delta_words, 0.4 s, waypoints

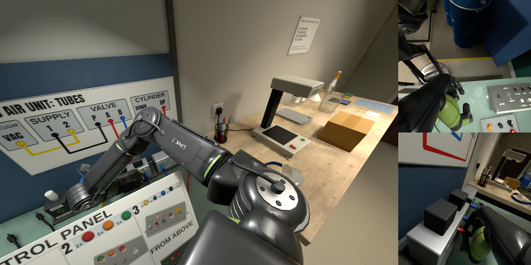R -283 534 355, -7 92 39, 77 -20 61, 1, tips 13 35 106, 18 58 109, 7 45 63, -10 43 56, -22 42 50. L -480 224 -126, -69 73 -1, -60 -56 57, 12, tips 18 -28 106, 17 -66 108, 7 -44 74, -10 -40 66, -21 -39 60. Base. Head -56 36. Camera 577, 0 59 81, 100 0 0

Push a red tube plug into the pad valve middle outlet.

R left 4 down 2 away 10 tipaway 5 cw 1 tipleft 3 close 1t507522486i504479484m500500500r500499500l500500500 L tipnear 1 open 1t499501500i500500500m500500499r500499500l500500500 B500500500 E501500
